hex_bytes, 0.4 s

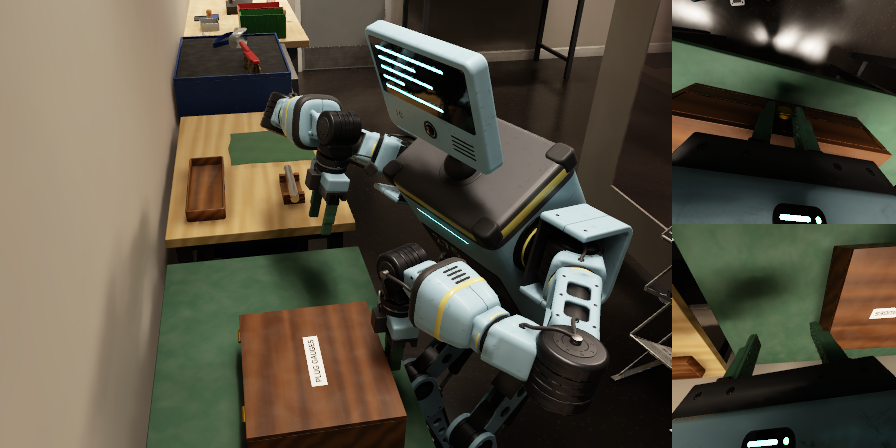R -35 651 1116, -19 98 -7, 34 0 -94, 70. L 105 799 854, -4 100 0, 17 1 -98, 25. Base. Camera 871, 0 51 86, 100 0 0

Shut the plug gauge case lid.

8008008008008008005D78058057D78008008009A8800800800
